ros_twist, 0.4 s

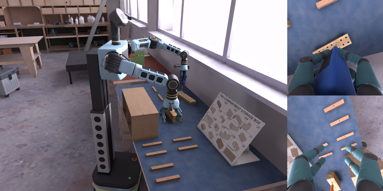R 468 -478 1115, 0 0 -100, -100 2 0, 50, tips 19 -34 131, 19 33 131, -19 33 131, -19 -33 131. L 569 358 1046, 1 -5 -100, -4 100 -5, 17, tips 20 15 128, 19 -17 130, -19 -17 130, -19 17 129. Base. Camera 459 -1478 1735, -12 89 -43, 99 14 -1

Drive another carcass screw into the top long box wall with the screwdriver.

right_twist: {linear: {x: -0.001, y: 0.000, z: 0.001}, angular: {x: 0.00, y: 0.00, z: 0.00}}
right_gripper: {position: 0.051}
right_thumb: {thumb_x: 0.000, thumb_y: 0.000, thumb_z: 0.000}
right_index: {index_x: 0.000, index_y: 0.000, index_z: 0.000}
right_middle: {middle_x: 0.000, middle_y: 0.000, middle_z: 0.000}
right_ring: {ring_x: 0.000, ring_y: 0.000, ring_z: 0.000}
left_twist: {linear: {x: 0.000, y: 0.000, z: 0.077}, angular: {x: 0.00, y: 0.00, z: 0.00}}
left_gripper: {position: 0.002}
left_thumb: {thumb_x: 0.000, thumb_y: 0.000, thumb_z: 0.000}
left_index: {index_x: 0.000, index_y: 0.000, index_z: 0.000}
left_middle: {middle_x: 0.000, middle_y: 0.000, middle_z: 0.000}
left_ring: {ring_x: 0.000, ring_y: 0.000, ring_z: 0.000}
cmd_vel: {linear: {x: 0.000, y: 0.000}, angular: {z: 0.000}}
